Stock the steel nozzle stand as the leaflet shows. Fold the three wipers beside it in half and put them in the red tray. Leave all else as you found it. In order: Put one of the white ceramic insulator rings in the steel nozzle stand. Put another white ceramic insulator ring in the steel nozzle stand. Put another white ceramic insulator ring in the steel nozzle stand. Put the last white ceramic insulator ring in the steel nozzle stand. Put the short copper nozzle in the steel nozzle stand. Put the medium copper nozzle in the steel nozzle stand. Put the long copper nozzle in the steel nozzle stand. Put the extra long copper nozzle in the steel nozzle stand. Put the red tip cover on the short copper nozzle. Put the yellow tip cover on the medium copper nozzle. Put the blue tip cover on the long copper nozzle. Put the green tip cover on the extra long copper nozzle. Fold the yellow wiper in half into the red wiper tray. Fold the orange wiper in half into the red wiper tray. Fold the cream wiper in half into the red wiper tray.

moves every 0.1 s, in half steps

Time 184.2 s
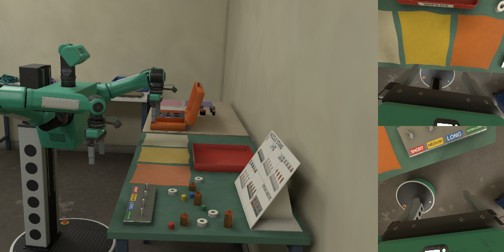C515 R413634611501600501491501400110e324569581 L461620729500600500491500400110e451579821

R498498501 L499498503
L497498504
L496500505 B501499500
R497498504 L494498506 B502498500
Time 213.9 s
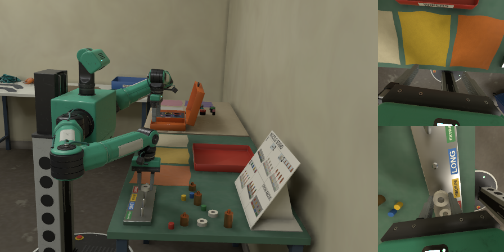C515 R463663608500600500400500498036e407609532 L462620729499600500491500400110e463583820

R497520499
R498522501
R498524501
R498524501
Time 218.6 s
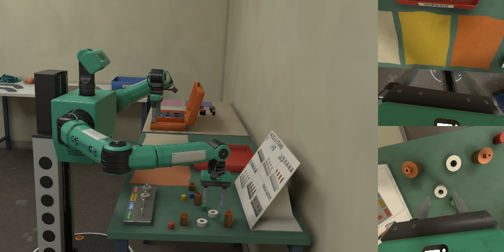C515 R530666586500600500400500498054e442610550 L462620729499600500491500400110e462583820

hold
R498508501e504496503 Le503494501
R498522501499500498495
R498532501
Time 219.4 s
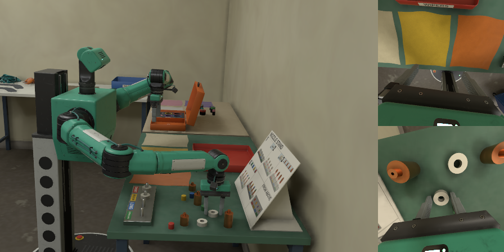C515 R530676586500600500400500498046e443612551 L462621729499600500491500400110e463582820

R498502501
hold
R498498501500500500460
R498498501500500500460
R498498501500500500461
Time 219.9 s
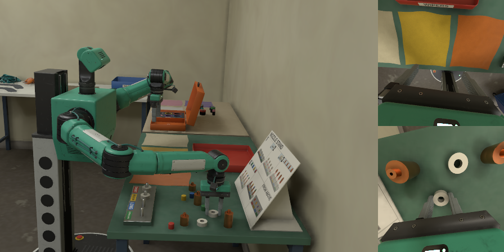C515 R530676586500600500400500498037e443613551 L462620729499600500491500400110e463582820

hold
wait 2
R497482499
R496466500
R496454500
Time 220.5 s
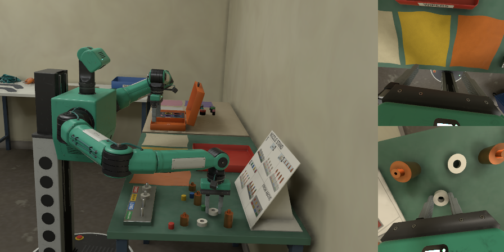C515 R530673586500600500400500498037e442611550 L462620729499600500491500400110e463582820

R497450502
R494448501
R488444502
R471446502
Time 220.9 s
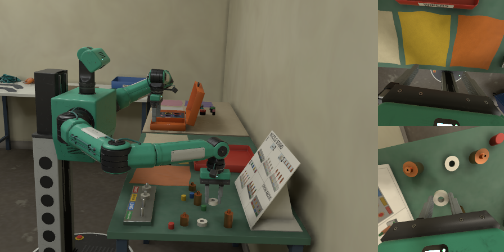C515 R529662586500600500400500498037e441607550 L462620729499600500491500400110e463582820

R455456502
R442472503
R430486502
R424494504e451496470
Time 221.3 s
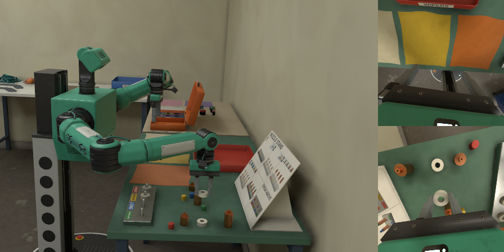C515 R517656586500600500400500498037e433606544 L462620729499600500491500400110e463582820

R422498504e449496471
R421498505
R420498504
R420500504
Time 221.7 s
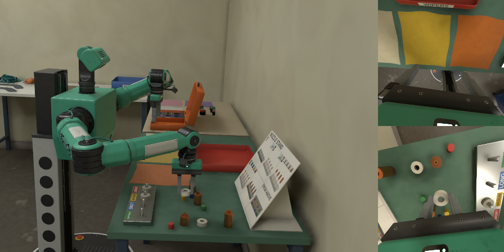C515 R501655587501600500400501498037e420605537 L462621729499600500491500400110e463582820

R421500505501500502500
R425498505
R427498504
R429498503
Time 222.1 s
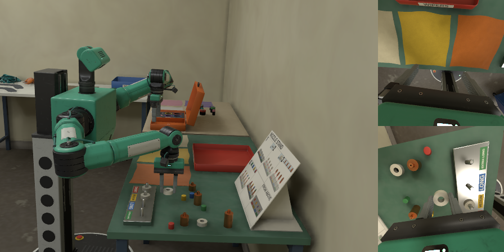C515 R484656587500600500400500498037e408606533 L462620729499600500491500400110e463582820

R431498504
R436502504
R443506504
R450512505
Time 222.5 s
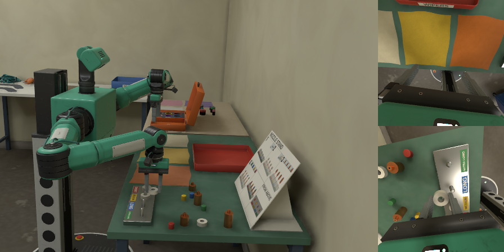C515 R471656588500600500400500498037e396607530 L462620729499600500491500400110e463582820

R458518503
R469524501
R477526504
R489516504
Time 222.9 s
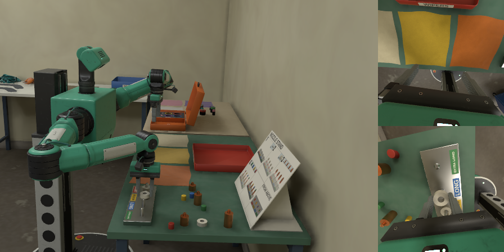C515 R464662588500600500400500498037e390608529 L462620729499600500491500400110e463582820

hold
hold
R498496501
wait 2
R498506501
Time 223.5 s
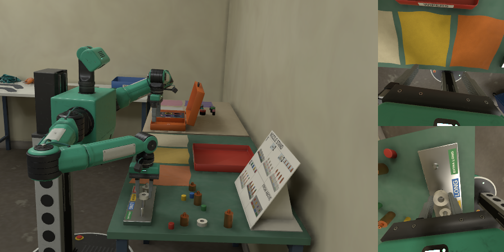C515 R463662588500600500400500498037e390608529 L462620729499600500491500400110e463582820

R497514499
R497520499
R496522500
R497524502
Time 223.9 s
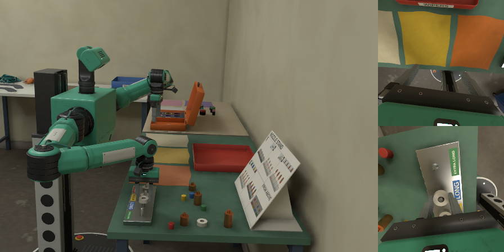C515 R463667588500600500400500498037e390609529 L462620729499600500491500400110e463582820

R498524501
R498522501
R498516501
R498508501
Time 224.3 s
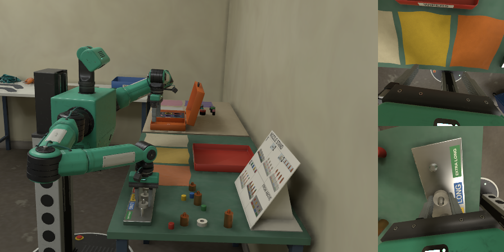C515 R463671588500600500400500498037e390610529 L462620729499600500491500400110e463582820

hold
hold
R498504501500500500515
hold
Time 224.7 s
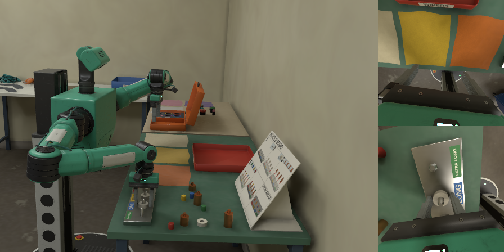C515 R463672588500600500400500498052e390610529 L462621729499600500491500400110e463582820

hold
hold
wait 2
R498482501
R500466500
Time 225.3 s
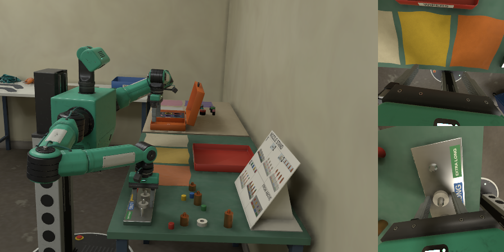C515 R463671588500600500400500498052e390610529 L462620729499600500491500400110e463582820

R500456500
R502454499
R511450499
R520450495
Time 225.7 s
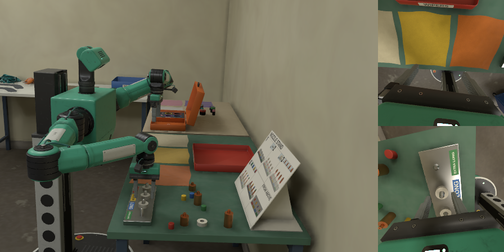C515 R464661588500600500400500498052e390608529 L462620729499600500491500400110e463582820

R537462488e530488504 Le500504500
R552478482
R562488477
R564496476
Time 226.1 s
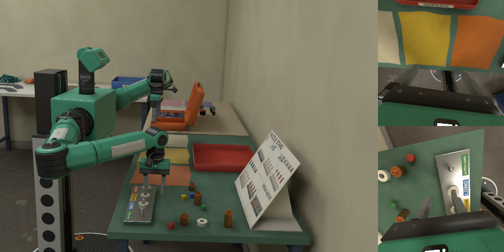C515 R475656584500600500400500498052e398607530 L462620729499600500491500400110e463582820

R569498475
R570498474
R570498474
R570498474e550492516
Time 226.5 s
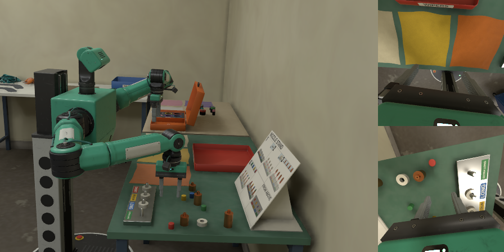C515 R490656578499600500400499498052e408607533 L462620729499600500491500400110e463582820

R569496475
R567496476
R565498477
R562498477
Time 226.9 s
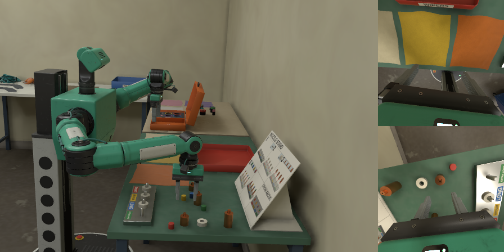C515 R505656573499600501400499498052e419606536 L462620729499600500491500400110e463582820

R557502479
R551508481
R540520485
R528530489499500498500
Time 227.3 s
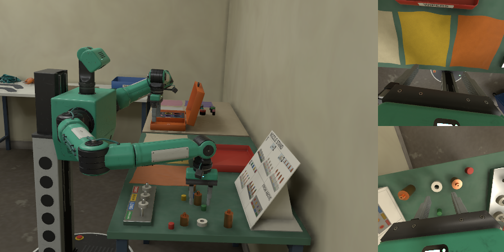C515 R517658568499600501400499498052e427607540 L462620729499600500491500400110e463582820

R515534494
R508530498
R502518499
hold
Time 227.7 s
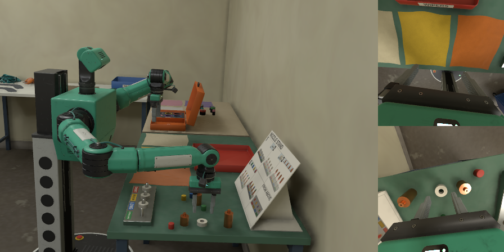C515 R519665567499600500400500498052e429609541 L462620729499600500491500400110e463582820

hold
hold
hold
R498510501
R498524501500500500497
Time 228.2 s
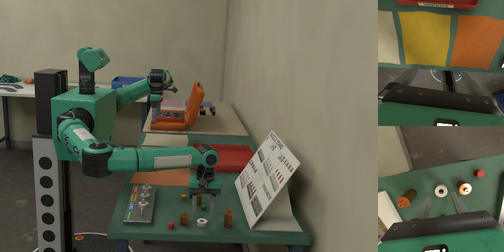C515 R519666567500600500400500498052e428609541 L462620729499600500491500400110e463582820

R497534499
R497536499
R497534499
R498528501
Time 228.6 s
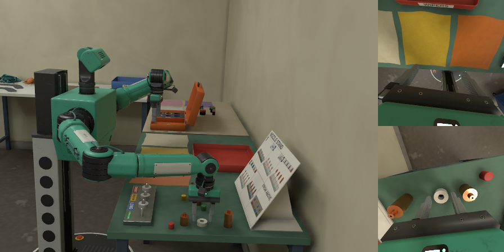C515 R519674567500600500400500498049e428612541 L462620729499600500491500400110e463582820

R498516501
R498504501499500498497
hold
R498496501500500500460
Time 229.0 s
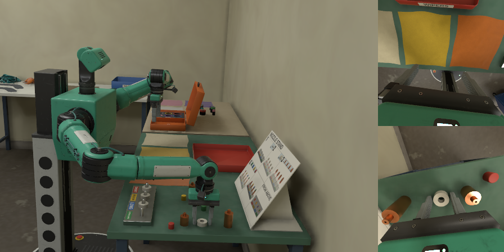C515 R519676567500600500400500498046e428613541 L462620729499600500491500400110e463582820

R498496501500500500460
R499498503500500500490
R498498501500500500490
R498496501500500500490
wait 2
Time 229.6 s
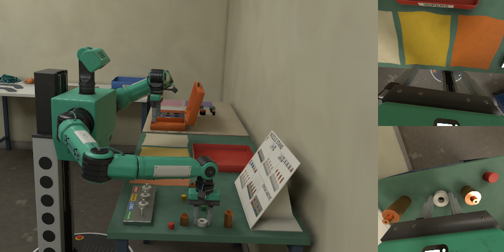C515 R519676567500600500400500498036e428613541 L462620729499600500491500400110e463582820

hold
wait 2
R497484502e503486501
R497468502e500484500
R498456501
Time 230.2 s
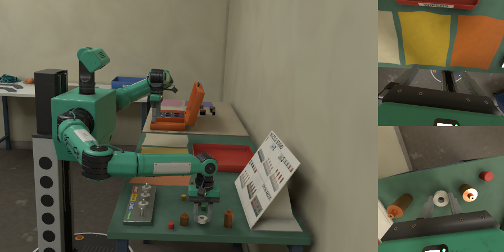C515 R519672567500600500400500498036e428611541 L462620729499600500491500400110e463582820

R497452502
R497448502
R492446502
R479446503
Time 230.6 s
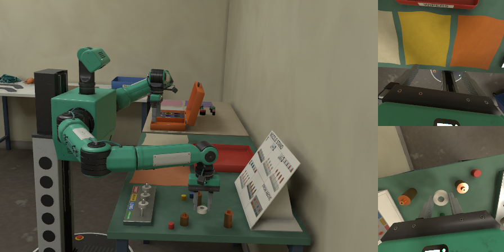C515 R518661567500600500400500498038e427608541 L462620729499600500491500400110e463582820

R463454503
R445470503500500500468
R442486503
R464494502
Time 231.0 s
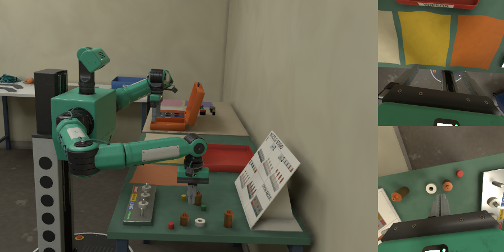C515 R507656567501600500400501498000e419606537 L461620729499600500491500400110e463582820

hold
hold
R507500501500500500509
R514502501500500500521
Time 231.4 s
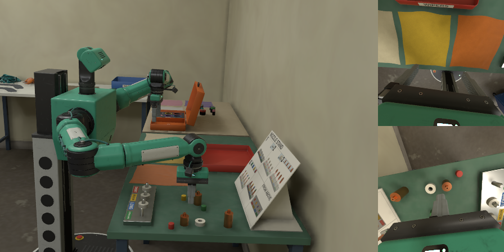C515 R508656567500600500400500498008e418606536 L462620729499600500491500400110e463582820

R522502502
R526504501500500500517
R530508500
R530514500499500498511
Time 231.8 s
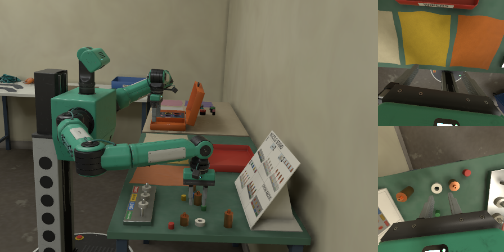C515 R515658567500600500400500498045e424607539 L462620729499600500491500400110e463582820

R522524499
R514530501
R505534502500500500500
R500538500
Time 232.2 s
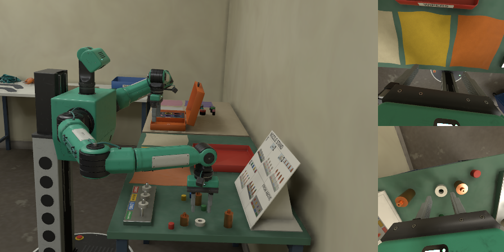C515 R517665567500600500400500498046e427609540 L462620729499600500491500400110e463582820

R498536501
R498534501
R499532503
R498528501
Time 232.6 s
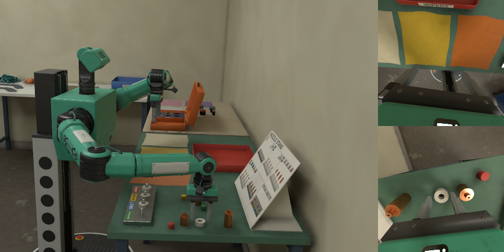C515 R518673567500600500400500498046e427612540 L462620729499600500491500400110e463582820

R498522501
R498518501
R498508501
hold
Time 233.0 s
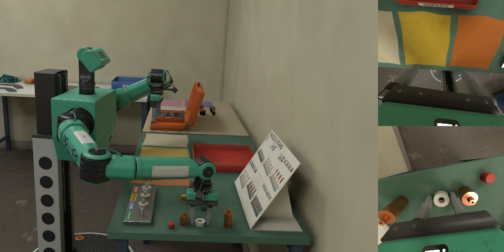C515 R518677567500600500400500498046e427613540 L462620729499600500491500400110e463582820

hold
R498498501500500500495
hold
R499498503500500500495
hold
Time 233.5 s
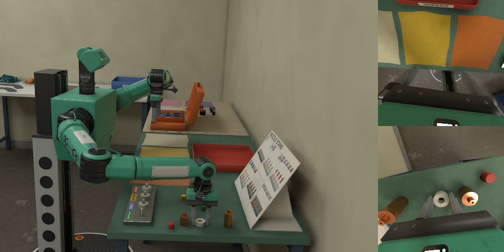C515 R518677567500600500400500498038e427613540 L462620729499600500491500400110e463582820

R498498501500500500495
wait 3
R498498501500500500495
hold
hold
R498486501
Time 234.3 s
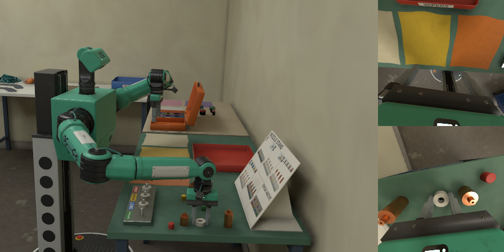C515 R518677567500600500400500498037e427613541 L462620729499600500491500400110e463582820

R497474502
R497464502
R498460501
R498458501
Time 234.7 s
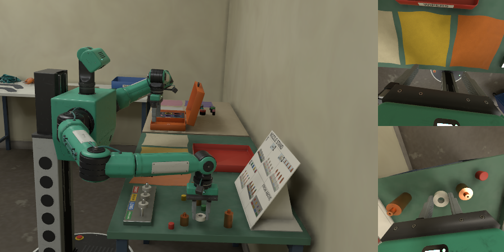C515 R517670567500600500400500498037e427611540 L462620729499600500491500400110e463582820

R498456501e503482501
R494452501e503480501
R485454502e494486497
R470464503e481492490
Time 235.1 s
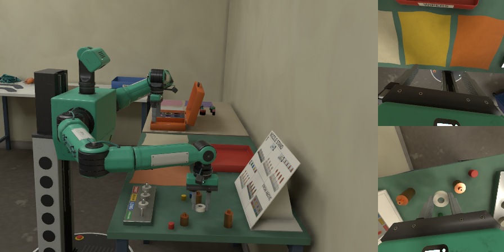C515 R516661567500600500400500498037e425608540 L462620729499600500491500400110e463582820

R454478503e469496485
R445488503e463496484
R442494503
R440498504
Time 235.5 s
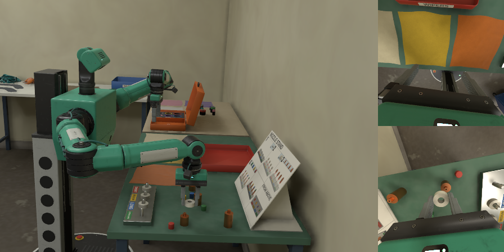C515 R505658568500600500400500498037e416607536 L462620729499600500491500400110e463583820

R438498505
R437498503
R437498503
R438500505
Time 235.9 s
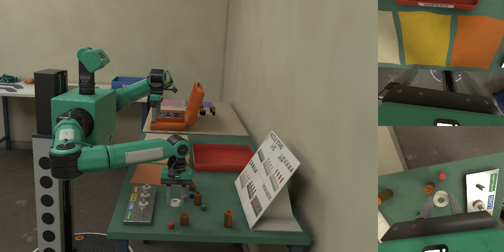C515 R492658568501600500400501498037e405608532 L462620729499600500491500400110e463583820

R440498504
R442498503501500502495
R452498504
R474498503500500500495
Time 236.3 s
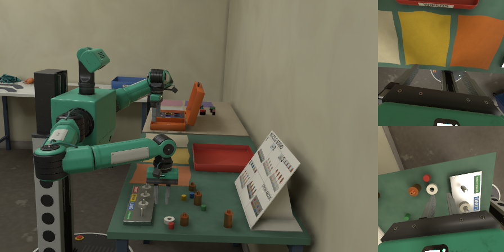C515 R481658568500600500400500498027e394608530 L462620729499600500491500400110e463583820

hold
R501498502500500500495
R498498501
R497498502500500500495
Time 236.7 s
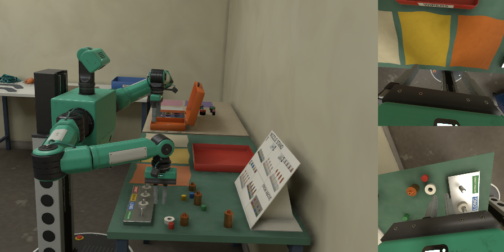C515 R480658568500600500400500498017e394608530 L462620729499600500491500400110e463583820

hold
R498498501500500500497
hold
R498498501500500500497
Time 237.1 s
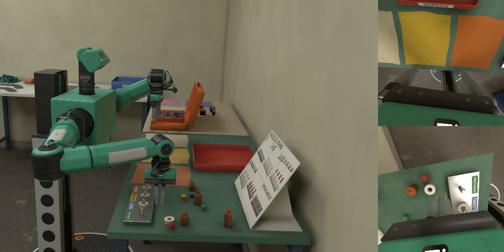C515 R480658568500600500400500498008e393608530 L462620729499600500491500400110e463583820

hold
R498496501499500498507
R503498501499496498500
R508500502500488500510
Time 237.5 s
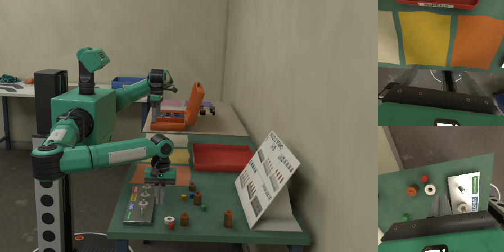C515 R480658568501600500400501497005e393608530 L462620729499600500491500400110e463583820

R514502501500482500500
R516502500500480500511
R517502502500478500500
R519504501500476500513
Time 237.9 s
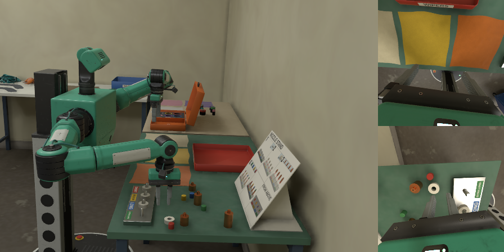C515 R484659568500600500402500482027e397609530 L462620729499600500491500400110e463583820

R521508500500472500500
R521512500500470500508
R518516499499470498500
R512520500499470498500
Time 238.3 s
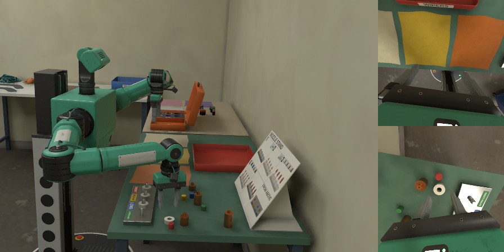C515 R488662568500600500408500461047e401609531 L462620729499600500491500400110e463583820

R505524502500470500500
R501526502500472500500
R500526500500482500500
R498524501
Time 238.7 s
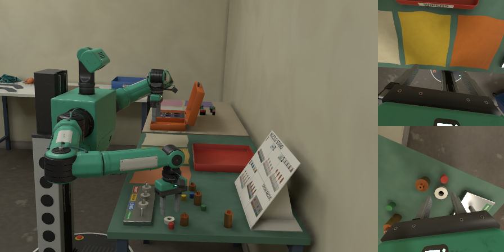C515 R489668568500600500417500444047e402611531 L462620729499600500491500400110e463583820

R498524501
R498522501
R498520501
R498518501
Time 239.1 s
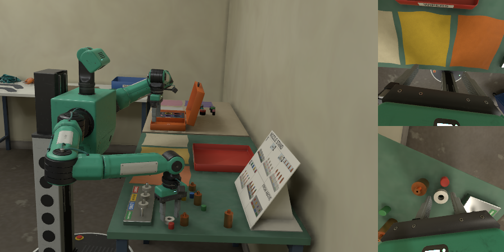C515 R489674568500600500417500444047e402612531 L462620729499600500491500400110e463583820

R498516501
R498512501
R498508501
hold
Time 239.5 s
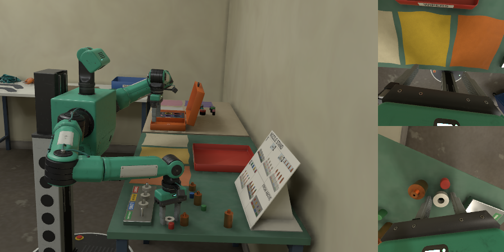C515 R489677568500600500417500444047e402613531 L462620729499600500491500400110e463583820

hold
R499498503500500500460
R499498503500500500460
R498498501500500500462
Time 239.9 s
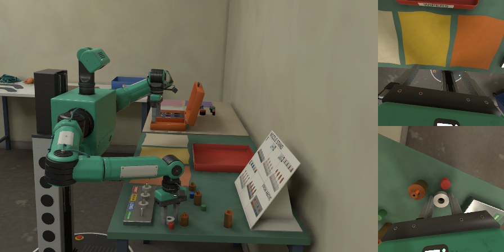C515 R489677568500600500417500444036e403613531 L462620729499600500491500400110e463583820

hold
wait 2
R498494501
R498492501
R498490501
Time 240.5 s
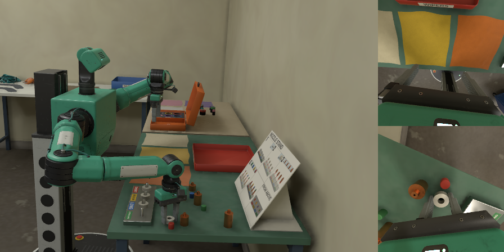C515 R489676568500600501417500444036e402613531 L462620729499600500491500400110e463583820

R498490501
hold
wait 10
R497496504
hold
